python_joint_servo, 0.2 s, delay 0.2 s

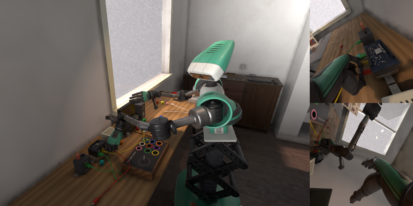R joints 55 36 -49 112 63 -16 -72, 569 53 280, 90 41 -14, -34 87 34, 96, tips 15 -12 123, 21 106 124, 4 106 125, -13 107 122, -28 104 102. L joints 90 36 -94 74 50 -92 130, 633 286 39, 18 -3 -98, -10 -100 1, 0, tips 18 -38 106, 23 -53 108, 7 -44 67, -10 -41 60, -21 -40 54. Torso joints 208. Base. Camera 178 1050 746, 20 -89 -41, -98 -22 0
right.servo_j([0.954, 0.622, -0.858, 1.963, 1.103, -0.272, -1.262])
right.gripper.move(0.096)
right.move_thumb(0.015, -0.012, 0.123)
right.move_index(0.021, 0.106, 0.124)
right.move_middle(0.004, 0.106, 0.125)
right.move_ring(-0.013, 0.107, 0.122)
right.move_little(-0.028, 0.104, 0.102)
left.servo_j([1.566, 0.620, -1.642, 1.284, 0.872, -1.613, 2.262])
left.gripper.move(0.000)
left.move_thumb(0.018, -0.038, 0.106)
left.move_index(0.023, -0.053, 0.108)
left.move_middle(0.007, -0.044, 0.067)
left.move_ring(-0.010, -0.041, 0.060)
left.move_little(-0.021, -0.040, 0.054)
torso.move(0.208)
base.move(0.000, 0.000, 0.000)

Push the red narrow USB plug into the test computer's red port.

right.servo_j([0.966, 0.626, -0.871, 1.950, 1.126, -0.261, -1.275])
left.servo_j([1.564, 0.573, -1.638, 1.211, 0.870, -1.591, 2.235])
left.move_thumb(0.019, -0.050, 0.100)
left.move_index(0.021, -0.043, 0.102)
left.move_middle(0.006, -0.044, 0.067)
left.move_little(-0.021, -0.040, 0.055)
